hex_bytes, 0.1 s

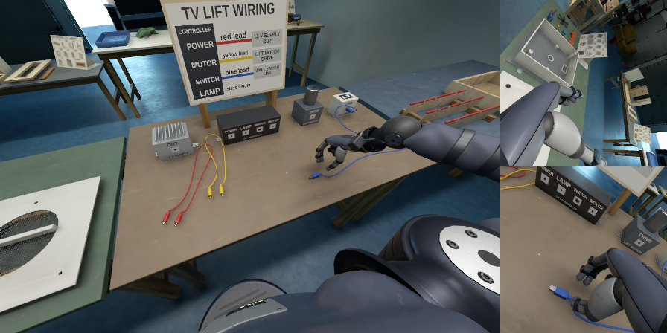R 254 434 389, -15 99 -6, -40 0 92, 25, tips 15 27 124, 23 67 125, 7 67 126, -10 40 66, -21 39 60. L -585 84 121, -46 11 88, 79 -40 46, 96, tips 15 12 123, 21 -106 124, 4 -106 125, -13 -107 122, -28 -104 102. Base. Head -22 49. Camera 501, 0 76 65, 100 0 0

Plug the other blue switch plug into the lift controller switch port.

8267FF8728058017F2BC1800800800800800800800800800800800800800800800800800800800800800000800800800800800800800800800800800800800800800800800800800800
